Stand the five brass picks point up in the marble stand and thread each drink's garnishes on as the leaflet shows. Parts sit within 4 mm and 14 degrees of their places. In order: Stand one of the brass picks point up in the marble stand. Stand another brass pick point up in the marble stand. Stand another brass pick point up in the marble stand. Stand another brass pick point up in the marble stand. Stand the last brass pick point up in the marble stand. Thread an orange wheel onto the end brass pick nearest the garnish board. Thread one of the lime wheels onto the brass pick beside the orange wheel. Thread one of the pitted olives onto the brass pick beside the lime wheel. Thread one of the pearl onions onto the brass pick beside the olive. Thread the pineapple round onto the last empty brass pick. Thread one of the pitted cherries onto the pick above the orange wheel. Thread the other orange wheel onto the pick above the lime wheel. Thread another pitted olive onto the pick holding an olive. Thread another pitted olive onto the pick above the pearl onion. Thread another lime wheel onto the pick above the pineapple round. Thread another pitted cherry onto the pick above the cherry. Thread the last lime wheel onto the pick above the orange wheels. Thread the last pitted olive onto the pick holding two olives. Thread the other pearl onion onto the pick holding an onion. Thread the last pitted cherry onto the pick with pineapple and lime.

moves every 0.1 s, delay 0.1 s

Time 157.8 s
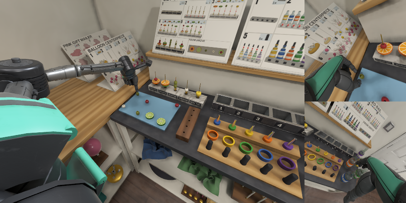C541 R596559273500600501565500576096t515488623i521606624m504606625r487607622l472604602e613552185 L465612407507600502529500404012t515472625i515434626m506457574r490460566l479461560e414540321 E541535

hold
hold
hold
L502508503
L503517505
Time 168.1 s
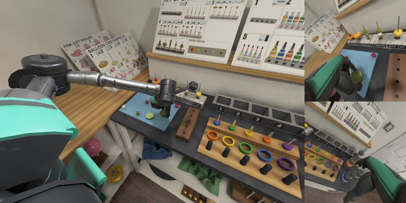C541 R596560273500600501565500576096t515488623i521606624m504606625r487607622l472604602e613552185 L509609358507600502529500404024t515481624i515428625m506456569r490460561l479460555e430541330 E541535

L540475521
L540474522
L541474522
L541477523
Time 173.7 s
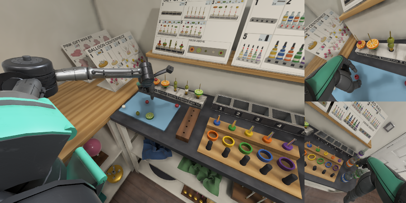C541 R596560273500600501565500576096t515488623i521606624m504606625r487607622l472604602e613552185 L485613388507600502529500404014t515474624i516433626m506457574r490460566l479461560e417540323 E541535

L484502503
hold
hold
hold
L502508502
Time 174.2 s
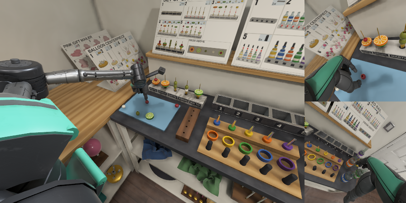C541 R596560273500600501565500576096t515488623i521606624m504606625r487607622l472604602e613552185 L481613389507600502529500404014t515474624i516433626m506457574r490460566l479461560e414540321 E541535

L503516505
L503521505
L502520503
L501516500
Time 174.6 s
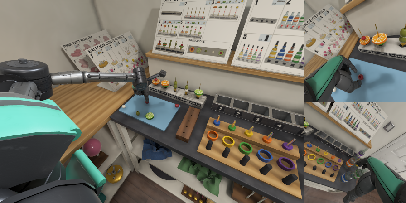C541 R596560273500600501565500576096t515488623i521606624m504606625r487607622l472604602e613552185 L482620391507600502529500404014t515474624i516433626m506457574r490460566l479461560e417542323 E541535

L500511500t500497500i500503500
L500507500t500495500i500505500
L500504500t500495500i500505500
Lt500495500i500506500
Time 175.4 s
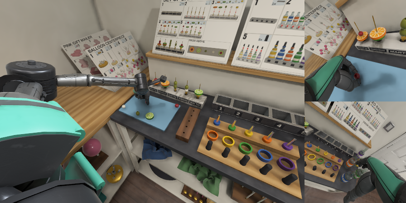C541 R596560273500600501565500576096t515488623i521606624m504606625r487607622l472604602e613552185 L482625391507600502529500404008t515470624i515438625m506456573r490460565l478461559e418543324 E541535

L500500500m500500497r500500497
L500498500
L500491500m500500497r500499498l500499498
L501481501
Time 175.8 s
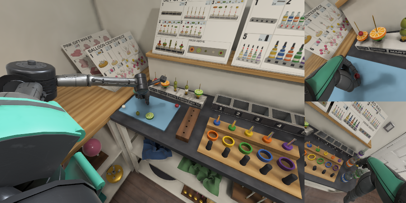C541 R596560273500600501565500576096t515488623i521606624m504606625r487607622l472604602e613552185 L482624391507600502529500404007t515469624i516438626m506456570r490460562l479461556e418542323 E541535

L502469506
L504462513
L507460523e510490507
L511462532
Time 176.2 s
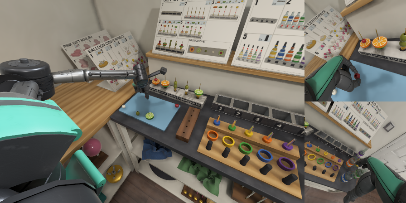C541 R596560273500600501565500576096t515488623i521606624m504606625r487607622l472604602e613552185 L483611395507600502529500404007t515469624i516438626m506456568r490459561l479460555e419540324 E541535

L513463538
L514466539
L515471541
L516478541
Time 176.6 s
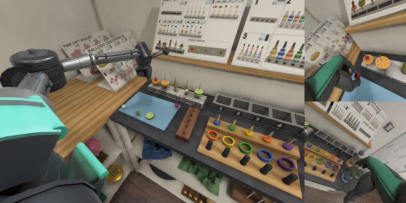C541 R596560273500600501565500576096t515488623i521606624m504606625r487607622l472604602e613552185 L488597410507600502529500404007t515469624i516438626m506456568r490459561l479460555e430537329 E541535

L514487534
L510493524
L504498513
hold
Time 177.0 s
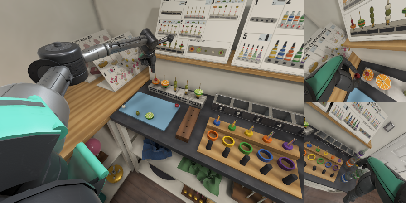C541 R596560273500600501565500576096t515488623i521606624m504606625r487607622l472604602e613552185 L493592422506600501529499404007t515469624i516438626m506456568r490459561l479460555e441536333 E541535

L500500500
hold
hold
hold
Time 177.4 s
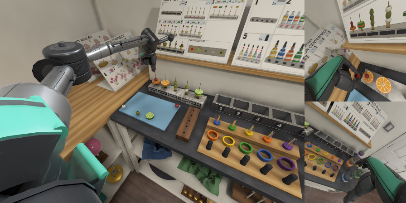C541 R596560273500600501565500576096t515488623i521606624m504606625r487607622l472604602e613552185 L493592423507600502529500404007t515469624i516438626m506456568r490459561l479460555e441536333 E541535

L503501506
L506502512
L507503511
L504505506
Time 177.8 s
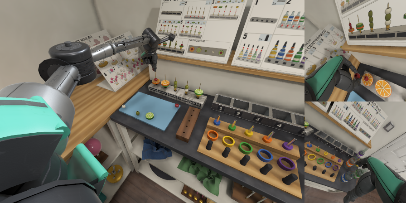C541 R596560273500600501565500576096t515488623i521606624m504606625r487607622l472604602e613552185 L495593426507600502529500404007t515469624i516438626m506456568r490459561l479460555e446537334 E541535

L502505502
L500505501
L499507500
L500510500e501501500
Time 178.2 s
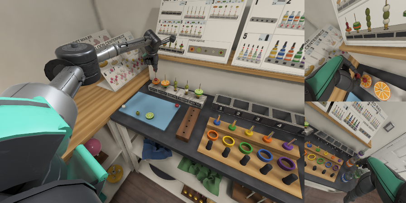C541 R596560273500600501565500576096t515488623i521606624m504606625r487607622l472604602e613552185 L496595427507600502529500404007t515469624i516438626m506456568r490459561l479460555e448538334 E541535

L500514500e502501500
L500517500
L500518499
L500518499t500496500i500504499
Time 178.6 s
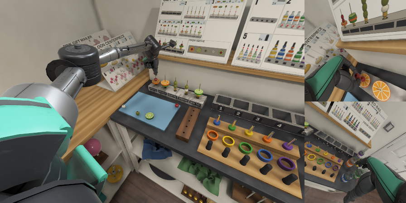C541 R596560273500600501565500576096t515488623i521606624m504606625r487607622l472604602e613552185 L496602427506600502529500404007t515469624i516438626m506456568r490459561l479460555e449540334 E541535

L500513500t500499500i500501500
L500510500t500501500i500499500
Li500499500
Lt500502500i500498500
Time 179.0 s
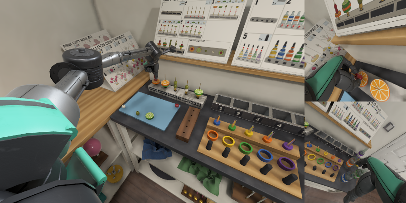C541 R596560273500600501565500576096t515488623i521606624m504606625r487607622l472604602e613552185 L496607427507600502529500404009t515471624i516437626m506456568r490459561l479460555e449542334 E541535

Lt501502500i500497500
Lt501504500i500496500
Lt500502500i499496500m500500502r500500502l500500502
Lm500501503
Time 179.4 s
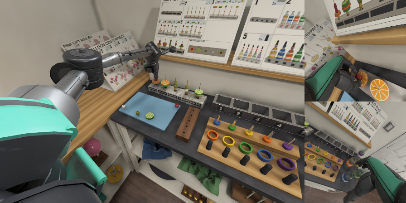C541 R596560273500600501565500576096t515488623i521606624m504606625r487607622l472604602e613552185 L496607427507600502529500404015t515474624i515433626m506456568r490459561l479460555e449542334 E541535

L500499500m500501504r500501503
L499492500i500500499r500500502l500500502
L499484499i500500499m500500502r500500502
L495480494t500506500i500494500m500499502r500500502
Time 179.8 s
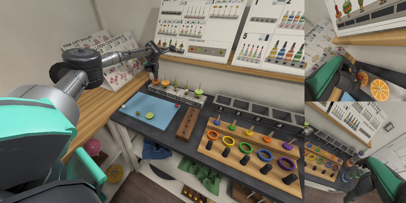C541 R596560273500600501565500576096t515488623i521606624m504606625r487607622l472604602e613552185 L495604427506600502529500404014t515474624i515432625m506457572r490460564l478460558e448540334 E541535

L490482488t500511500i500489500l500501501
L483487479
L479492471i500495500
L483501462t500502500l501500501
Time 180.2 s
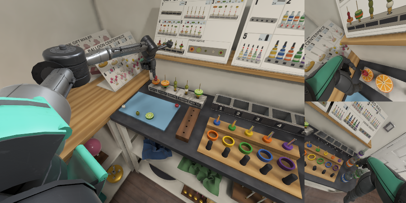C541 R596560273500600501565500576096t515488623i521606624m504606625r487607622l472604602e613552185 L490598419506600503529501404030t515484625i515422625m506456574r490460566l478461559e435538331 E541535

L490507456
L495513452
L497515450
L498517449
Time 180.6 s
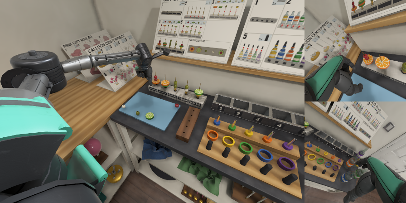C541 R596560273500600501565500576096t515488623i521606624m504606625r487607622l472604602e613552185 L487602400507600503529501404031t515485625i515422626m506456574r490460566l479461560e421539326 E541535

L498517448
L497516449
L497516449
L498516450
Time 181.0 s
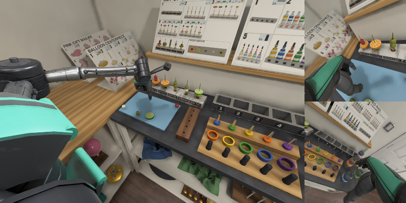C541 R596560273500600501565500576096t515488623i521606624m504606625r487607622l472604602e613552185 L486608379507600503529501404031t515485625i515422626m506456574r490460566l479461560e413540320 E541535

L498515452
L498512462
L499509473
L499505486
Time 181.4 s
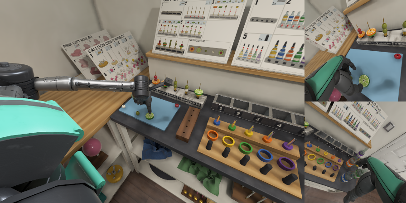C541 R596560273500600501565500576096t515488623i521606624m504606625r487607622l472604602e613552185 L485613363507600503529501404031t515485625i515422626m506456574r490460566l479461560e409540317 E541535

hold
hold
hold
L503508503
L504516507
